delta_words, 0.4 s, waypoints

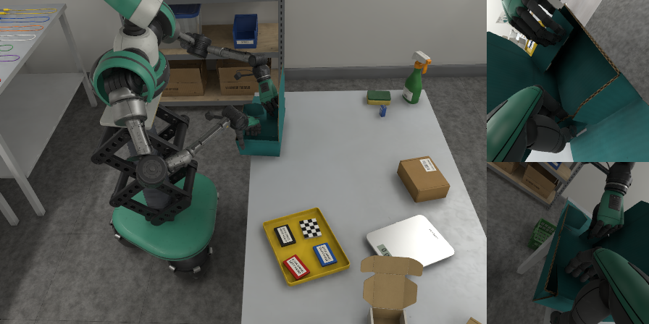R -54 1101 1259, 6 100 -1, 32 -1 95, 64, tips 15 8 124, 21 86 125, 4 88 125, -13 86 122, -27 87 109. L 55 1130 1457, 35 94 -1, 2 0 100, 0, tips 16 -44 123, 16 -55 126, 6 -45 62, -10 -43 56, -22 -42 51. Base. Camera 1917, -4 70 72, 100 6 0

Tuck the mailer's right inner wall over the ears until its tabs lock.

R left 17 away 9 tipnear 3 cw 17 tipright 2 open 5t501498500i500502501m500502500r500502499l500504499 L right 1 down 11 away 2 tipaway 1t505466480i508538476m500500500r500501500l500500500 B500500500
